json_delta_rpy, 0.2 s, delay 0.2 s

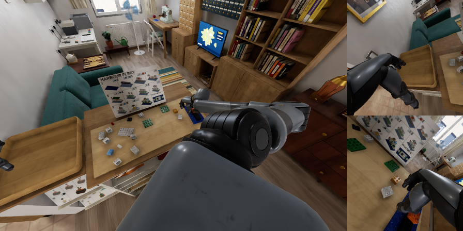R 318 -585 86, 0 -1 -100, 92 -39 0, 47, tips 16 15 124, 26 78 125, 6 79 124, -13 40 67. L 596 107 362, 0 0 -100, -100 0 0, 96, tips 17 13 122, 29 -106 123, 6 -107 125, -18 -107 121. Base. Head -58 51. Camera 90 -64 706, 34 -53 -78, -85 -53 0

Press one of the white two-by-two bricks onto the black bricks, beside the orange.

{"right": {"position": {"x": 2.7, "y": 4.6, "z": -1.6}, "rotation": {"roll": 0.0, "pitch": 0.3, "yaw": 6.0}}}
